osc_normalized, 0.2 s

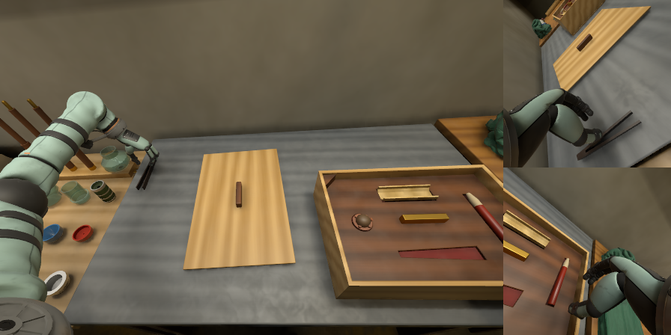R 519 -360 173, 0 -1 -100, 100 0 0, 45, tips 13 10 105, 18 68 105, 3 69 106. L 500 557 68, -10 18 -98, -43 88 20, 26, tips 13 -20 105, 18 -59 106, 4 -59 105. Base. Head 21 35. Camera 192 32 522, 62 29 -73, 35 -93 -8

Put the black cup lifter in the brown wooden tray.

[0.000, 0.000, 0.000, 0.000, 0.000, 0.000, -0.13, 0.000, 0.000, 0.000, 0.000, 0.000, 0.000, 0.000, 0.000, 0.000, -0.011, 0.076, -0.093, 0.006, -0.008, -0.108, 0.36, 0.000, 0.000, 0.000, 0.000, 0.000, 0.000, 0.000, 0.000, 0.000, 0.000, 0.000, 0.000, 0.000, 0.000]
